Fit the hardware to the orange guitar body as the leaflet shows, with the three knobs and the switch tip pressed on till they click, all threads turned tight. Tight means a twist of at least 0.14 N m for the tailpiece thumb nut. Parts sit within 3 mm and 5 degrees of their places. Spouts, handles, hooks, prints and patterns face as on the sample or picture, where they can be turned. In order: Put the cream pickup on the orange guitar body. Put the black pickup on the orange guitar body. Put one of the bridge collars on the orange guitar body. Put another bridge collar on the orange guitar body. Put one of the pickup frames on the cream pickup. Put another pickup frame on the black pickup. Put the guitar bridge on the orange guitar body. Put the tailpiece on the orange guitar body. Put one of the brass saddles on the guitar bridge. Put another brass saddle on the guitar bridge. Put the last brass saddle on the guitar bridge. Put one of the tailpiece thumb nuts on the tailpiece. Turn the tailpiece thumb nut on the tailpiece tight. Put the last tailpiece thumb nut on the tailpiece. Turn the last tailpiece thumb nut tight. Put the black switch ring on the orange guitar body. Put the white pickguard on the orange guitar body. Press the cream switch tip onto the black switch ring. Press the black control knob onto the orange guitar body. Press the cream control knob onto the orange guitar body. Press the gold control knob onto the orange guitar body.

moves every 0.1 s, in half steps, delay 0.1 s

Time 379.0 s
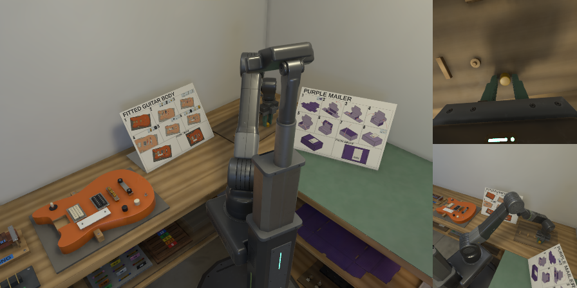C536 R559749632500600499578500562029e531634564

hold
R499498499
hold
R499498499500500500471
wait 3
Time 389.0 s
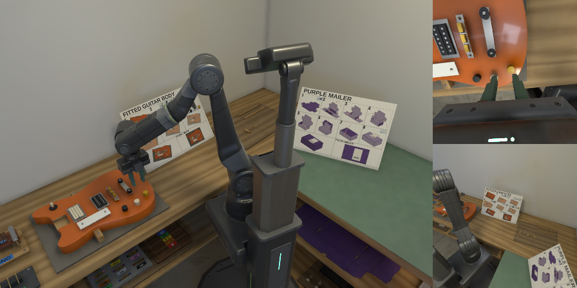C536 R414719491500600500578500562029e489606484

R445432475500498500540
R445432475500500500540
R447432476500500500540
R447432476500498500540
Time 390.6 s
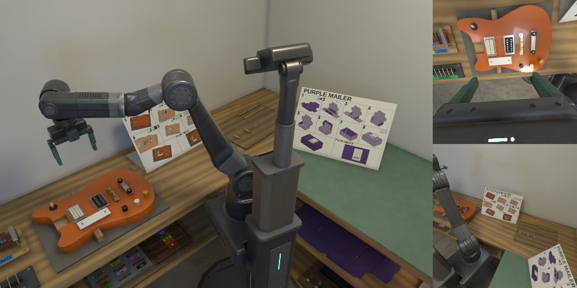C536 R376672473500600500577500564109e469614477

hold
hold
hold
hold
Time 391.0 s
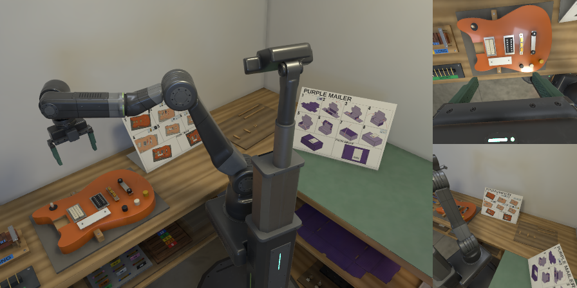C536 R376672473500600500577500564109e469614477

hold
hold
hold
hold
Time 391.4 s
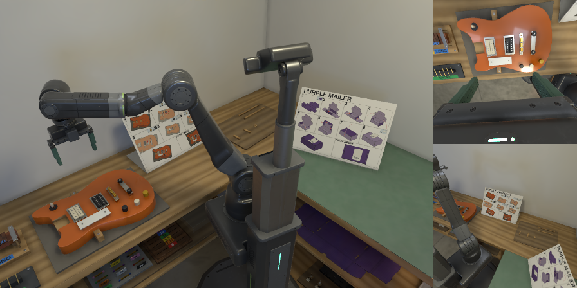C536 R376672473500600500577500564109e469614477

done
